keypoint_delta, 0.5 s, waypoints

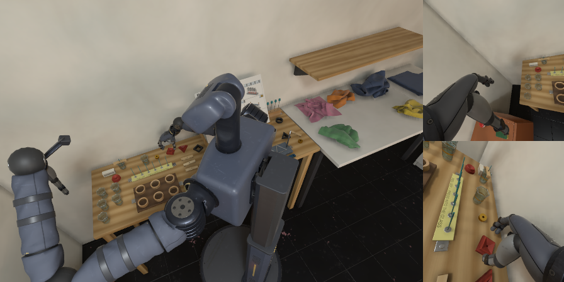R -355 1046 959, 1 100 -1, -99 1 13, 58, tips 15 10 125, 24 83 125, 6 83 125, -10 40 66, -22 39 60. L -565 598 413, 0 100 0, 86 0 -51, 96, tips 15 12 123, 24 -105 124, 6 -106 125, -10 -40 66, -21 -39 60. Base. Camera 1097, -6 72 69, 100 8 0

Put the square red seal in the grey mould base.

R503532507498502501498500502t500500500i500500499m500500500r500500500l500500500 L500500500t500500500i500500500m500500500r500500499l500500500 B500500500
